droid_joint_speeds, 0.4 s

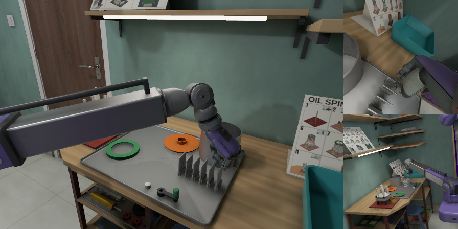R joints 39 100 313 -15 -75 48, 712 -562 105, 12 17 -98, 12 -98 -16, 12, tips 14 34 121, 23 61 123, 6 61 123, -9 31 78, -18 32 70. Torso joints 483. Base. Camera 193 -738 484, 75 53 -39, 59 -81 3

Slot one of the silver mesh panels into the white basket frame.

[0.00, -0.08, -0.004, 0.01, 0.10, -0.02, 0.87, 0.000, 0.000, 0.000, 0.000, 0.000, 0.000, 0.000, 0.000, 0.000, 0.000, 0.000, 0.000, 0.000, 0.000, 0.000, 0.000, 0.000, 0.000, 0.000]
